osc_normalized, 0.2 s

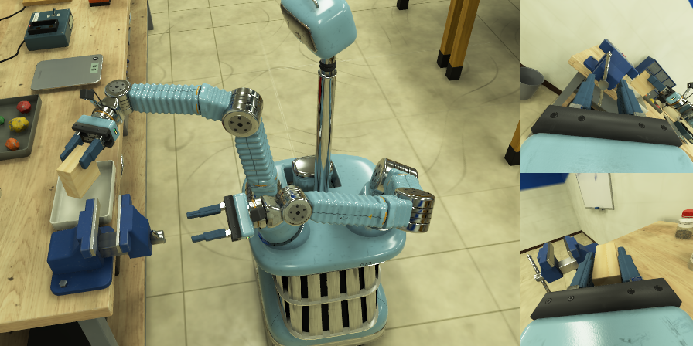R 179 -653 1040, 88 -46 -9, -46 -89 0, 42. L 385 -394 982, 9 -100 -1, -85 -8 52, 42. Camera 1132 -323 1861, -71 7 -70, 15 99 -4

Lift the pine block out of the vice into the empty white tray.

[-0.049, -0.028, -0.065, -0.001, -0.002, -0.050, 0.32, 0.000, 0.000, 0.000, 0.000, 0.000, 0.000, 0.11]
